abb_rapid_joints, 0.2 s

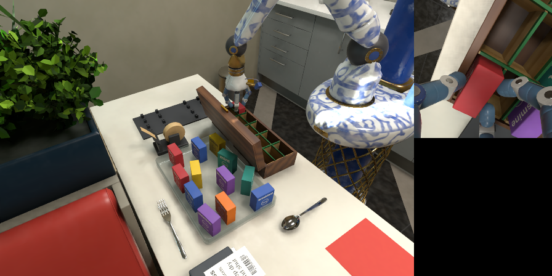R joints 34 35 -11 116 9 32 -47, 346 -281 78, -5 1 -100, 100 -6 -5, 35, tips 0 -30 148, 17 16 144, -17 16 145. Torso joints 578. Base. Camera 884 426 674, -36 -66 -66, -86 51 -4
MoveAbsJ [34.3,35.3,-10.9,116.0,8.7,31.9,-47.2], vmax, fine, tool0;
g_MoveTo 35.0;
Set_thumb [0.0,-29.7,147.7];
Set_index [17.1,15.7,144.3];
Set_middle [-17.3,15.9,144.5];
Set_torso [578.4];
Set_base [0.0,0.0,0.0];

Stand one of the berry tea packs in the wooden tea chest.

g_MoveTo 47.4;
Set_thumb [0.0,-36.7,147.1];
Set_index [26.6,18.7,145.3];
Set_middle [-26.9,18.8,145.5];
Set_base [0.0,0.1,0.0];
